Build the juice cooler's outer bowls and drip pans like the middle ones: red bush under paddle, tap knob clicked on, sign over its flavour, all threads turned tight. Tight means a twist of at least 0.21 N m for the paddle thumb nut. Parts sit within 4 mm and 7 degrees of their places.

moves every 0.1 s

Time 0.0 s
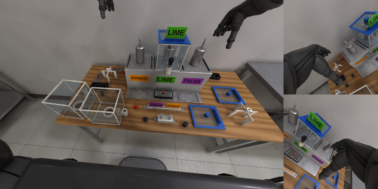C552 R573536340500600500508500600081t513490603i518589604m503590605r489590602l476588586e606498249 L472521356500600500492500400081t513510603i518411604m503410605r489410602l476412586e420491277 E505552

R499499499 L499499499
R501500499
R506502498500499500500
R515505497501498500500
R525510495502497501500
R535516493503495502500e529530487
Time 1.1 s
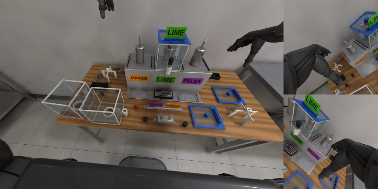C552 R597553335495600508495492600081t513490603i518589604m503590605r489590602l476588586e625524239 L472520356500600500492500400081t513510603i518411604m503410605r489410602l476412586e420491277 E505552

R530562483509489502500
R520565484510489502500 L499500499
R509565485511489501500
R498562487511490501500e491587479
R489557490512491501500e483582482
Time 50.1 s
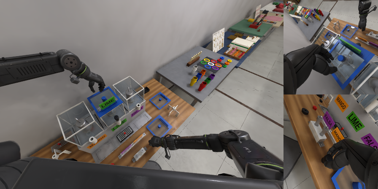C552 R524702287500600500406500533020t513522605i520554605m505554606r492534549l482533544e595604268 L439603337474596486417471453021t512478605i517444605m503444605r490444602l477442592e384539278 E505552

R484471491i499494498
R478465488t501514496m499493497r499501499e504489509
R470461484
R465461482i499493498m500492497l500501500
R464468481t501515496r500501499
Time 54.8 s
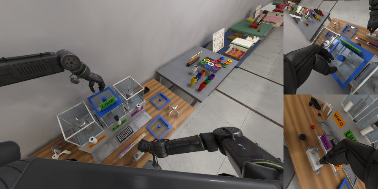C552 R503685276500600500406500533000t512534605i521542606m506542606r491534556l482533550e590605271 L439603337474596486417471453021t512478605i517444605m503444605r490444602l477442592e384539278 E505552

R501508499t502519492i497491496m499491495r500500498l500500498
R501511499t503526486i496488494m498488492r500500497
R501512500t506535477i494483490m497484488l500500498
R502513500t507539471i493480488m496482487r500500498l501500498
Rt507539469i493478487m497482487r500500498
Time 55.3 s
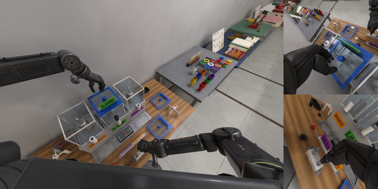C552 R502686277499600500406499533000t513538603i520540605m505539603r492534553l482533547e590606272 L439603338474596486417471453021t512478605i517444605m503444605r490444602l477442592e384539279 E505552

R502513501r500500498l501500498
Ri494482488r500500498l500500498
Rr500500498
Rr500500498l500500498
R502512501t507536473i495484490m498483489r500501498l500501498
R502508501t505531480i496488493m498487492r500501498
R502503501t504526485i497490495m499489494
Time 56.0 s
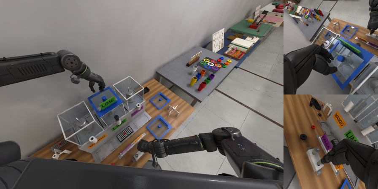C552 R502686277500600500406500533000t512538603i519537604m505539603r492535548l482534543e589606272 L439603338474596486417471453021t512478605i517444605m503444605r490444602l477442592e384539279 E505552

R502498501t503516492i499497498m500497497r500500501l500500501
R502494501501501499500t501496500i502512502m500512502r500500503l500499502
R501494499506502497500t500478502i503523502m501520502r500499507l500499505
R500495497511504495500t499476502i501519501m500519502
R500498496515506493500t500482501i499514499m500513500
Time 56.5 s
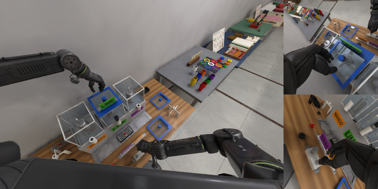C552 R503684276503600505406501535022t512523605i522558606m506557605r492534554l482533548e590606269 L439603337474596486417471453021t512478605i517444605m503444605r490444602l477442592e384539277 E505552

R499499496516507492500l500500501
R499500497517507492500l500500501
R499500497517507492500t500499500m500501500l500500501
R499500497517507492500l501500501e486516484
R499500497517507492500
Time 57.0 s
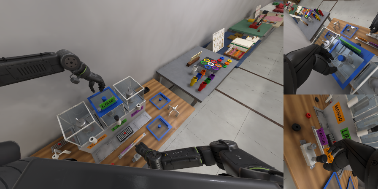C552 R503684276517595528411502545035t513516604i520563605m506563605r492534555l482533549e586614260 L439603337474596486417471453021t512478605i517444605m503444605r490444602l477442592e384539278 E505552

R500500497517507491500
R499500497517507491500
R499500497517507492500e481515480
R499502497516506492500e482514476
R500505498511504495500e487511477
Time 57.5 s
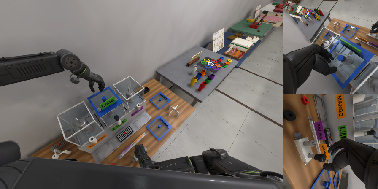C552 R502684276532582548416501555035t513515604i520563605m506563605r492534555l482533550e579620253 L439603337474596486417471453021t512478605i517444605m503444605r490444602l477442592e385539278 E505552

R501508498e493507482
R501511499502501499500e496505487
R501512499t500503500i500498500m500498500e497504490
R501511499t500505500i500496500m500496500e497503493
R501508499
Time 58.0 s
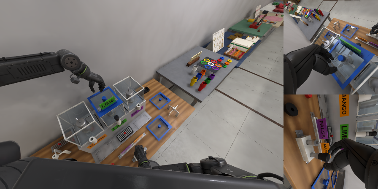C552 R503688276535578551417500556031t513518604i520562605m506561605r492534555l482533550e576623246 L439603337474596486417471453021t512478605i517444605m503444605r490444602l477442592e385539278 E505552

Rt500504500i500496500m500496500
Rt500504500i500496500m500496500
Rm500496500
Rt500499500i500501500m500496500
Rt499500500i500501500m500501500
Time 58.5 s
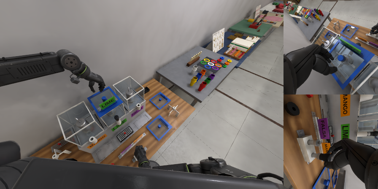C552 R503689276535578551417500556023t513521605i520558605m506556605r492534555l482533550e576623246 L439603337474596486417471453021t512478605i517444605m503444605r490444602l477442592e385539278 E505552

Rt500507499i499498500m500499500
Rt501512497i499495499m500496498r500500498l500500498
R501500499
Ri500494499m499494498r500500497
Rl501500498
Rt501510498r500500498
